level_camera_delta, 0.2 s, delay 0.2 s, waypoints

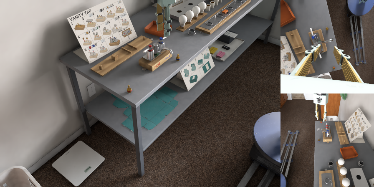R 90 784 1331, 2 100 -1, 42 -1 -91, 63. Base. Camera 1842, -3 69 72, 100 5 0

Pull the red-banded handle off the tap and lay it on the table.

R447524525500465502500
